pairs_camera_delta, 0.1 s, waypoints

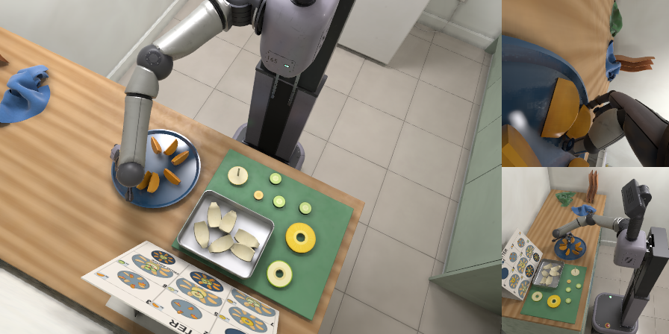R -370 -36 1081, 18 -12 98, -89 -44 11, 41, tips 13 2 104, 12 74 105, 5 38 54, -8 35 49. Base. Camera 1016, 10 -42 -90

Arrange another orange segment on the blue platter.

position x=+0 y=+0 z=-1 rotation rx=-0.6 ry=+0.3 rz=+0.3 grip=+8 thumb thumb_x=+0 thumb_y=-5 thumb_z=+0 index index_x=+0 index_y=+6 index_z=+0 middle middle_x=+0 middle_y=-1 middle_z=+5 ring ring_x=+0 ring_y=-1 ring_z=+4 | base forward=+0 left=+1 turn_left=+0.0
